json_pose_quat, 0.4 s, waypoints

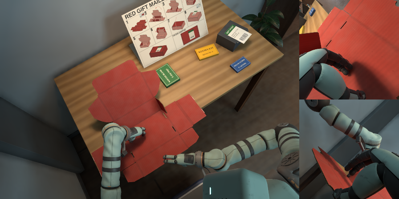R 334 31 820, 41 53 -74, 46 58 67, 39, tips 13 14 104, 18 65 106, 3 66 105. L 511 102 800, 5 14 -99, -5 99 14, 46, tips 12 -11 104, 18 -72 106, 3 -68 105. Base. Camera 179 91 1811, 42 -13 -90, -51 -85 -12
{"right": {"position": [0.334, 0.031, 0.820], "rotation": [0.117, 0.305, 0.882, 0.339], "gripper": 0.039, "thumb": [0.013, 0.014, 0.104], "index": [0.018, 0.065, 0.106], "middle": [0.003, 0.066, 0.105]}, "left": {"position": [0.511, 0.102, 0.800], "rotation": [0.024, -0.022, 0.997, 0.070], "gripper": 0.046, "thumb": [0.012, -0.011, 0.104], "index": [0.018, -0.072, 0.106], "middle": [0.003, -0.068, 0.105]}, "base": [0.000, 0.000, 0.000]}

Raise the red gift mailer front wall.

{"right": {"position": [0.350, 0.032, 0.792], "rotation": [0.115, 0.309, 0.881, 0.339], "gripper": 0.040, "thumb": [0.012, 0.014, 0.105], "index": [0.018, 0.066, 0.106]}, "left": {"position": [0.511, 0.102, 0.786], "rotation": [0.024, -0.024, 0.997, 0.076], "gripper": 0.054, "thumb": [0.013, -0.011, 0.104], "index": [0.018, -0.085, 0.104], "middle": [0.003, -0.067, 0.106]}, "base": [0.001, 0.001, 0.001]}
